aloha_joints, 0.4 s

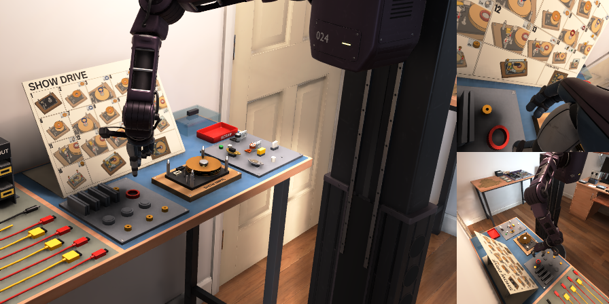R joints 71 52 -134 86 -111 69 -6, 328 -406 87, 0 -1 -100, -54 -84 1, 39, tips 13 13 104, 20 65 105, 5 66 105, -8 34 55, -18 33 50. Torso joints 915. Base. Camera 1024 763 754, -59 -69 -41, -78 63 6
[1.244, 0.905, -2.333, 1.493, -1.945, 1.204, -0.102, 0.49, 0.013, 0.013, 0.104, 0.020, 0.065, 0.105, 0.005, 0.066, 0.105, -0.008, 0.034, 0.055, -0.018, 0.033, 0.050, 0.915, 0.000, 0.000, 0.000]

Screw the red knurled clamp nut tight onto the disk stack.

[1.142, 0.872, -2.273, 1.418, -1.997, 1.176, -0.116, 0.51, 0.013, 0.012, 0.104, 0.020, 0.066, 0.105, 0.005, 0.067, 0.105, -0.008, 0.034, 0.055, -0.018, 0.033, 0.050, 0.915, 0.000, 0.000, 0.000]
